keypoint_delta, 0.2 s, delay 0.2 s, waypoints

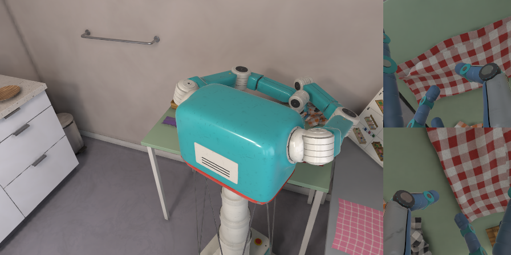R 464 956 1192, 1 100 0, -100 1 3, 32, tips 0 -23 123, 96 0 108, 0 23 123, -96 0 109. L 402 952 1061, 0 100 -1, -100 0 4, 32, tips 0 23 123, 90 0 114, 0 -23 123, -93 0 112. Base. Camera 1095, -6 62 78, 100 9 0

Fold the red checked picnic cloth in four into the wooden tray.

R499538500505499500496500500t500500500i500500500m500500500r500500500 L500538499501500500501500501i505500496m500500500r497500497 B500500500
